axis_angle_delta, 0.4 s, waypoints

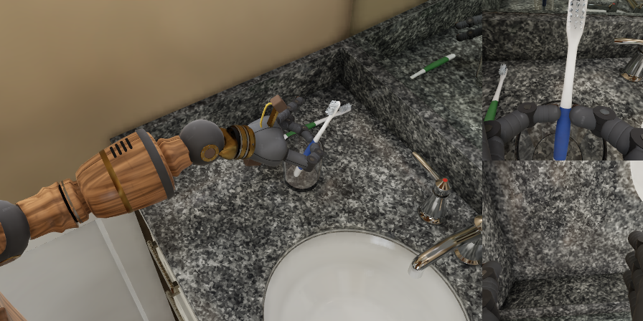R 701 -235 202, 0 0 -100, 0 100 0, 126, tips 0 -75 145, 23 74 147, 0 74 147, -23 74 147. L 656 392 98, 90 -13 -42, -14 -99 0, 7, tips 0 15 128, 23 -92 138, 0 -9 130, -23 -92 138. Camera 251 -153 879, 26 57 -77, 87 -48 -6

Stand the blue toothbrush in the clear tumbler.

right position: -0.1 0.0 0.0; rotation: 0.14 -0.23 -0.96 0.2
left position: -0.4 0.1 0.0; rotation: 0.13 0.82 -0.55 0.4; gripper: 1.2; thumb: 0.0 0.3 0.0; index: 0.0 -0.1 0.0; middle: 0.0 -0.3 0.0; ring: 0.0 0.0 0.0
